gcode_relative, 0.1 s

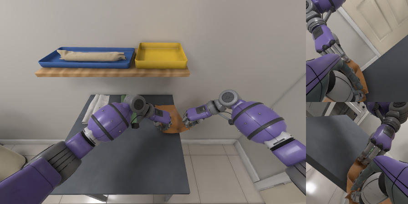R 511 -187 52, 11 9 -99, -1 100 9, 0, tips 15 44 123, 21 56 125, 4 54 125, -13 51 122. L 498 -50 48, 11 -9 -99, 0 100 -9, 0, tips 16 -42 123, 21 -56 125, 4 -55 125, -13 -53 122. Base. Head 0 45. Camera 167 0 560, 71 0 -70, 0 -100 0

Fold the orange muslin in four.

T1 G91 G1 X-16.6 Y6.3 Z5.1 A1.1 B0.6 C-0.4 S0.0
T2 G91 G1 X-13.8 Y9.8 Z5.2 A-1.0 B0.8 C0.2 S0.0
